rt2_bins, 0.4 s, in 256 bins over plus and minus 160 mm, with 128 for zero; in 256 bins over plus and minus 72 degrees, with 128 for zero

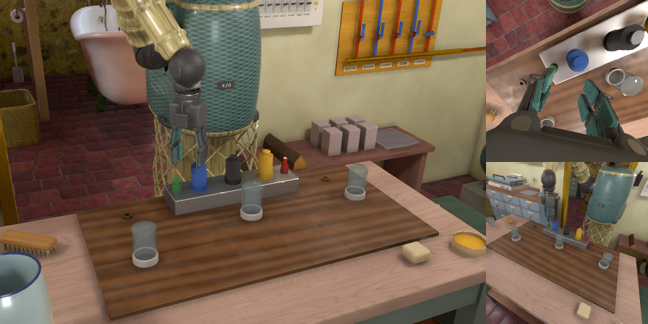R 669 -240 165, 1 0 -100, 57 82 1, 54. Camera 1878 -522 731, -85 30 -42, 32 95 3

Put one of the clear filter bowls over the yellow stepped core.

0 149 172 126 127 128 195 99
